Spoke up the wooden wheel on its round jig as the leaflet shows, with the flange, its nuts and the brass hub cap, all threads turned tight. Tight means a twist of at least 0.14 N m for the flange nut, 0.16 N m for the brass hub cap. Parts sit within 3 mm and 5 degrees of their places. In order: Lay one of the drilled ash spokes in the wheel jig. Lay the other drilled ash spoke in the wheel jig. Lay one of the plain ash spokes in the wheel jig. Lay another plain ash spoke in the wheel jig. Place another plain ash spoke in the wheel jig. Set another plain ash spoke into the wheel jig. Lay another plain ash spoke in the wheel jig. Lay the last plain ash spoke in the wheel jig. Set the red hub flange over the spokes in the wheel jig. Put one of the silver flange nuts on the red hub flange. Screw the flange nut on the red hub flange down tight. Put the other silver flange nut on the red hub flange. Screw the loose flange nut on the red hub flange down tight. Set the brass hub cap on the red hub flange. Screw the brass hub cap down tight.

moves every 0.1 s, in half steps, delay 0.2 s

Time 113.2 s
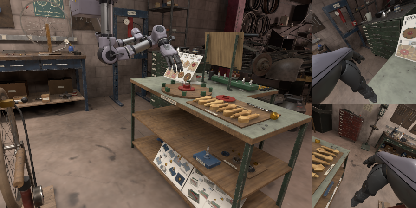C519 R526548525524597505538495408096t515488623i526605624m505606625r484606622l460602603e435534517 L465549729521597512513509401096t515512623i526395624m505394625r484394622l460398603e399527647

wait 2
Rr501490501l500498501
Rr504458494l505476507
Rr505436467l511447495
Rr504447447l512439468
Rr501475456l508459453
Rr500495477l502487464
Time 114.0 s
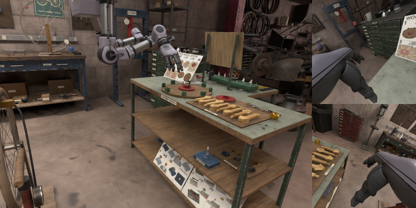C519 R526549525524597505538495408096t515488623i526605624m505606625r488565615l466577610e435534517 L465549729521597512513509401096t515512623i526395624m505394625r484394622l460398603e399527647

Rr500499493l499501484
Rr500500494l500501494
R504500502500496502500t500503501i500497501m500496500r500501496l500500496 L491510495498500502500
R510500503498488502500t500507501i499493501m500493500 L479524488497498506500
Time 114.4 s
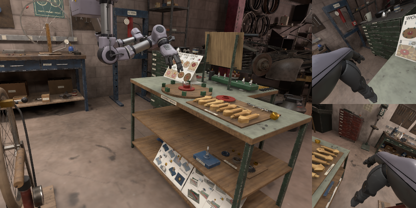C519 R526549525524597505538495408096t515488623i526605624m505606625r489539570l473537564e435534517 L465549729521597512513509401096t515512623i526395624m505394625r484394622l460398603e398527647

R520498502496478504500t500510501i499490501m500490500l500500499 L459544479493496511500
R527498503497472506500t500511501i499489500m500489500 L442560470490496515500
R531498505497466508500t500511500i499490500m500489500 L429572464488496519500
R531498507495462509500t500511500i499490500m500489500 L423572461486496522500
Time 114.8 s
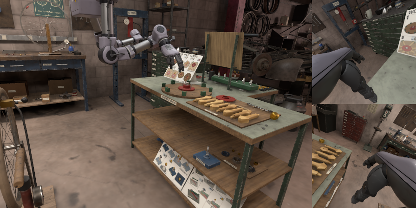C519 R528549526522597506546495411090t515494624i525598626m505600625r489540566l473537560e436534515 L460553727517598510514507401096t515512623i526395624m505394625r484394622l460398603e396528645

R531498507493462509500t500511500i499490500m500489500 L419570457486494522500
R531498507493462507500t500511500i499490500m500489500 L416566455488494521500
R529500507493462507500t500511500i499490500m500489500 L416562455489496523500
R529500505493462507500t500510500i499489500m500489500 L414558453487496524500
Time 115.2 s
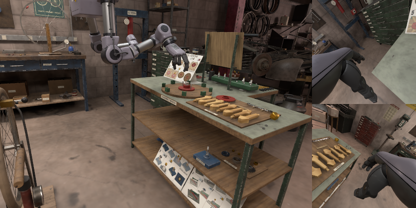C519 R534548527514599507567496426063t515507624i524585626m505586625r489540566l473537560e442533509 L444568719503600501517501401096t515512623i526395624m505394625r484394622l460398603e386531640

R527498507493464505500t500508500i500495500m500495500 L414552453486494522500
R527498507493462505500t500502500i500495500m500496500 L412550452488494521500
R525500507493462505500t500503500m500498500 L407546448489496523500
R527498505491462505500t500502499i500496499m500497499l500500499 L407542446487496524500
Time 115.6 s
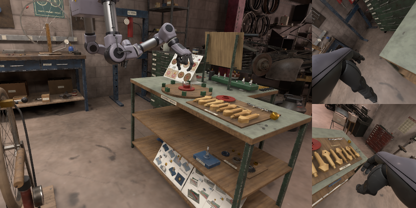C519 R540548528507600504585496447039t515519625i523573626m505573625r489540566l473537560e448531503 L426580709487599492521495402096t515512623i526395624m505394625r484394622l460398603e375532634

R527498505490462503500t500509499i500495499m500495499r500500498l500500498 L407538448487494524500
R525498507490462503500t500501500i500499500m500499500r500501500l500501500 L406534448489494523500
R523500505490462501500i500502500m500501500l500500501 L405528446489496523500
R525500507490462501500m500502501r500500501l500500501 L406524448489496523500
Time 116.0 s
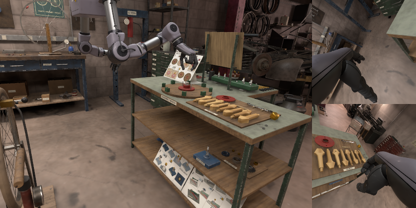C519 R545548529503600499596497472032t515523624i522569625m505570625r489540566l473537559e453529498 L406589698472594483526491404096t515512623i526395624m505394625r484394622l460398603e364532629

R523500507492464501500i500502500 L425518458490496519500
R525498507492462499500 L444512468492496515500
R523498505490462499500 L467506480
R523498505490462499500
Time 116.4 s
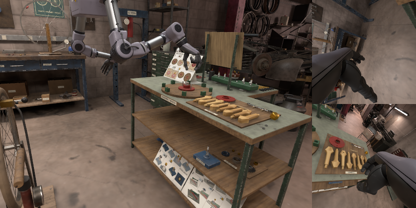C519 R550548530503600492600497499034t515523624i523571625m505571625r489540566l473537560e458526494 L387594687458587476530488405096t515512623i526395624m505394625r484394622l460398603e354530623

R523498507490462497500
R523500505492464497500
R521500506492464497500
R521500506492462497500
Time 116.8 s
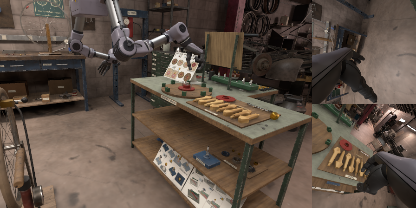C519 R555548531507599486596497527034t515523624i523572625m505571626r489540566l473537560e462524490 L382594685456586473531487406096t515512623i526395624m505394625r484394622l460398603e351529622

R523500505491462495500
R523500505491462495500
R521500506491462493500
R521500504493464493500
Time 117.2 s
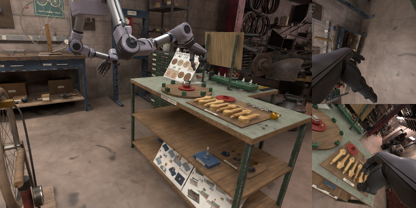C519 R560548532513597482585498552034t515523624i523572625m505571626r489540566l473537560e466521487 L382594685455586473531487406096t515512623i526395624m505394625r484394622l460398603e352529622

R521498504493464493500 L498500500
R523498503493462493500
R523500505493462493500
R523500505495462493500
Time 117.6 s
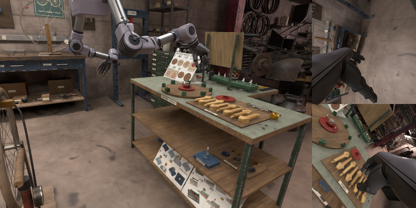C519 R565548533523595481568498573034t515523624i523572625m505571626r489540566l473537560e469518484 L382594685455586473531487406096t515512623i526395624m505394625r484394622l460398603e352529622

R523500503495462493500
R523500503495462491500
R523500503497462490500
R523500503497462490500
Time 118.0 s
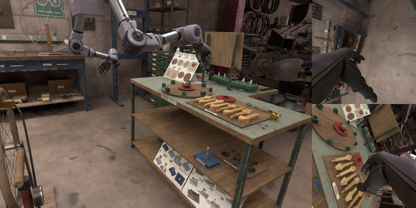C519 R570547534533593484545499589034t515523624i523572625m505571626r489540566l473537560e474515482 L382594685455586473531487406096t515512623i526395624m505394625r484394622l460398603e351529622

R525498503497462490500
R525500503499462490500
R527500503499462490500
R526500501499462490500
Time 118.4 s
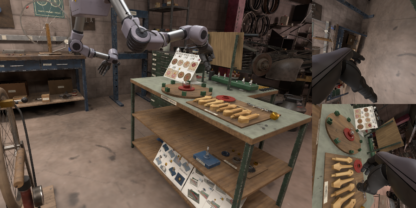C519 R575547535543590492520499598034t515523624i523572625m505571626r489540566l473537560e479511482 L382594685455586473531487406096t515512623i526395624m505394625r484394622l460398603e351529622

R527500503499464490500
R529500503501462490500
R529500503501462490500
R530500503501464490500
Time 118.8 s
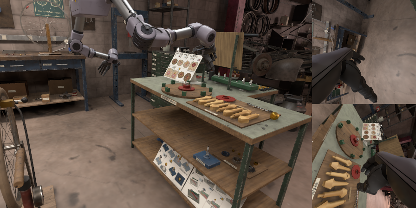C519 R581547536550586504493500600034t515523624i523572625m505571626r489540566l473537560e485508484 L382594685455586473531487406096t515512623i526395624m505394625r484394622l460398603e351529622

R525500503501472492500
R518500502501478494500
R510500501502486498500
R506500501
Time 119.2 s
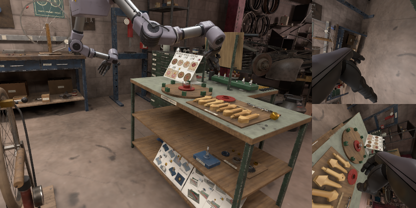C519 R587547537553583518468500595034t515523624i523572625m505571626r489540566l473537560e493505490 L382594685455586473531487406096t515512623i526395624m505394625r484394622l460398603e351529622

hold
hold
hold
B499496506
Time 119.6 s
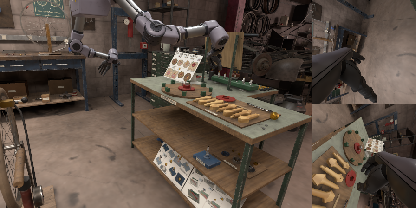C519 R588547538553582522462500593034t515523624i523572625m505571626r489540566l473537560e496504492 L382594685455586473531487406096t515512623i526395624m505394625r484394622l460398603e351529622

B497485521
B495473539
B493464552
B493463553
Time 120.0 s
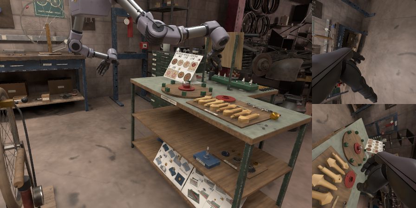C519 R590547542552582524459499591034t515523624i523572625m505571626r489540566l473537560e498504492 L379594681456586472535487407096t515512623i526395624m505394625r484394622l460398603e351529619

B494468544
B496481526
L500498504500500502500
hold
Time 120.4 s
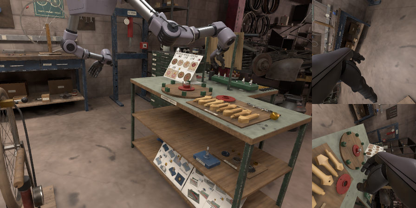C519 R598547554548582530447500585034t515523624i523572625m505571626r489540566l473537560e513504494 L369595663461586466547487413096t515512623i526395624m505394625r484394622l460398603e349529598

hold
hold
hold
hold
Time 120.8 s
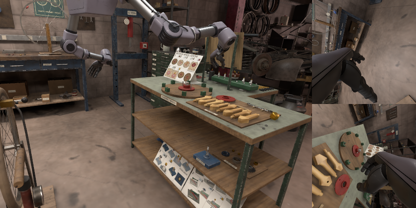C519 R597547555548582531447500585034t515523624i523572625m505571626r489540566l473537560e514504494 L369594663460585466548487413096t515512623i526395624m505394625r484394622l460398603e350529596

hold
R500506500e500506500 L500506500e500506500
R500516500e500516500 L500516500e500516500
R500528500e500528500 L500528500e500528500
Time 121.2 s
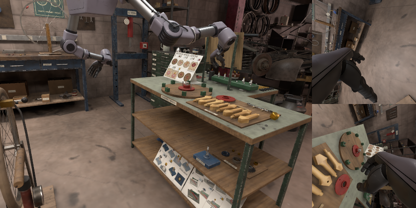C519 R597547555548582531447500585034t515523624i523572625m505571626r489540566l473537560e514504494 L369594663460585466548487413096t515512623i526395624m505394625r484394622l460398603e350529596

R500538500e500538500 L500538500e500538500
R500546500e500544502 L500546500e502544500
R500556500e498548504 L500556500e504546500
R500550500e500546502 L500550500e502544500
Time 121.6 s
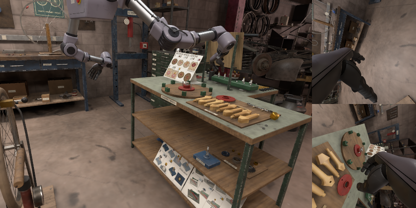C519 R597554555548582531447500585034t515523624i523572625m505571626r489540566l473537560e514509494 L369601663460585466548487413096t515512623i526395624m505394625r484394622l460398603e350534596

R500548500e500546502 L500548500e502544500
R500542500e500544500 L500542500e498544500
R500542500e500544500 L500542500e498544500
R500542500e500544500 L500542500e500544500
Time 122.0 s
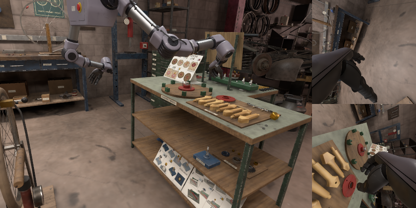C519 R597564555548582531447500585034t515523624i523572625m505571626r489540566l473537560e514518494 L369612663460585466548487413096t515512623i526395624m505394625r484394622l460398603e350544596

R500544500e500544500 L500546500e500544500
R500542500e500544500 L500544500e500544500
R500544500e500544500 L500544500e500544500
R500544500e500544500 L500544500e500544500
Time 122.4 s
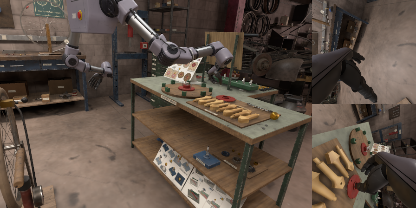C519 R597573555548582531447500585034t515523624i523572625m505571626r489540566l473537560e514528494 L369621663460585466548487413096t515512623i526395624m505394625r484394622l460398603e350553596

R500544500e500544500 L500544500e500544500
R500542500e500544500 L500542500e500544500
R500544500e500544500 L500544500e500544500
R500544500e500544500 L500544500e498544500
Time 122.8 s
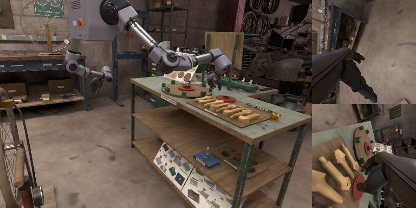C519 R597582555548582531447500585034t515523624i523572625m505571626r489540566l473537560e514537494 L369630663460585466548487413096t515512623i526395624m505394625r484394622l460398603e350562596

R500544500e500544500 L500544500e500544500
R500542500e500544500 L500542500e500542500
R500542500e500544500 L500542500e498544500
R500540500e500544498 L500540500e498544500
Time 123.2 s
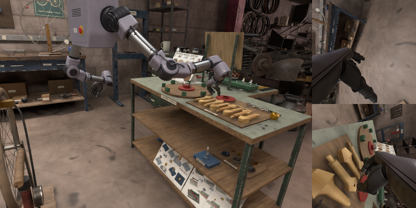C519 R597591555548582531447500585034t515523624i523572625m505571626r489540566l473537560e514546494 L369639663460585466548487413096t515512623i526395624m505394625r484394622l460398603e350571596

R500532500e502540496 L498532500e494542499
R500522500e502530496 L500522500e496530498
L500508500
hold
